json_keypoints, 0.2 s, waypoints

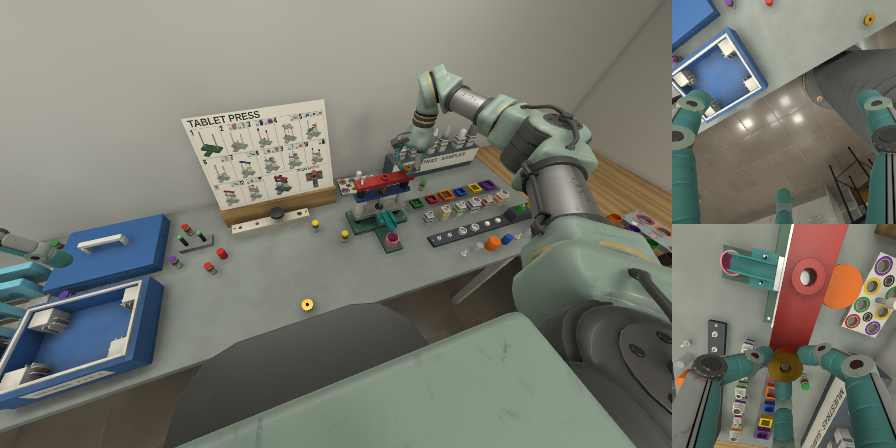R 588 -435 229, -1 1 -100, 95 -30 -2, 26, tips 0 -20 146, 19 12 145, -19 10 146. L 328 329 451, 0 0 -100, 0 -100 0, 142, tips 0 82 147, 71 -41 147, -71 -41 147. Base. Camera 98 -24 683, 59 -20 -78, -31 -95 0
{"right": {"points": [589.8, -436.4, 349.3, 565.9, -428.1, 229.7, 610.2, -441.9, 228.9], "thumb": [0.0, -19.6, 145.8], "index": [18.7, 11.7, 145.4], "middle": [-19.3, 10.4, 146.2]}, "left": {"points": [328.4, 329.0, 571.0, 328.3, 248.0, 450.9, 328.0, 410.1, 451.1], "thumb": [0.0, 82.0, 146.6], "index": [71.1, -41.1, 146.5], "middle": [-71.1, -41.0, 146.5]}, "base": [0.0, 0.0, 0.000]}

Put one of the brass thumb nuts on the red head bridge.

{"right": {"points": [589.1, -434.5, 348.8, 571.6, -429.7, 229.0, 603.7, -437.0, 228.5], "thumb": [0.0, -18.6, 145.3], "index": [17.2, 10.3, 144.4], "middle": [-17.8, 9.4, 145.7]}, "left": {"points": [328.5, 329.0, 571.0, 328.4, 248.0, 451.0, 328.1, 410.1, 451.1]}}
